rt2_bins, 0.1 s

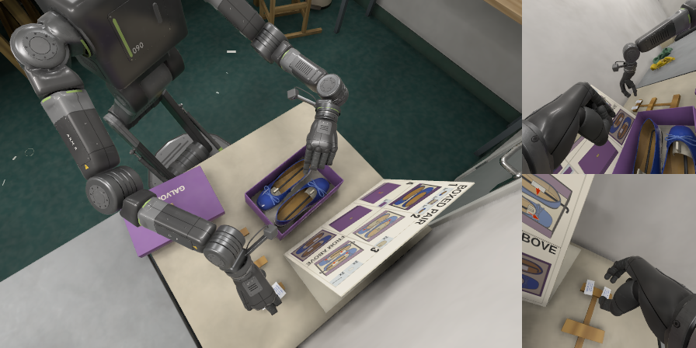R 683 -302 89, 10 14 -98, 91 -42 4, 37, tips 16 24 124, 23 75 125, 6 75 125, -10 40 65, -21 39 58. L 599 -7 204, 22 -57 -79, -29 74 -61, 0, tips 21 -44 80, 18 -48 125, 6 -44 74, -10 -40 66, -23 -39 60. Base. Camera 688 -354 902, -24 35 -91, 81 59 1

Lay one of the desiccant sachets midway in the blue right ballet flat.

0 130 123 125 127 130 128 123 128 128 128 128 128 128 128 128 128 128 128 128 128 128 128 128 128 128 128 128 128 255 128 128 128 128 128 128 128 128 128 128 128 128 128 128 128 128 128 128
